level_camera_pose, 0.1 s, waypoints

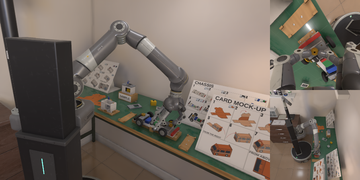R 233 474 818, -1 100 0, -97 -1 -23, 18, tips 0 -23 158, 30 107 171, 0 18 161, -30 100 173. Base. Camera 539, 2 33 95, 100 -7 0
R558619455499600500403499477018t500500500i500500500m500500500r500500500 B500500500

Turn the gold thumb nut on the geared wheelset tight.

R558619455499600500417499556003t500515491i500501499m500475484r500497502
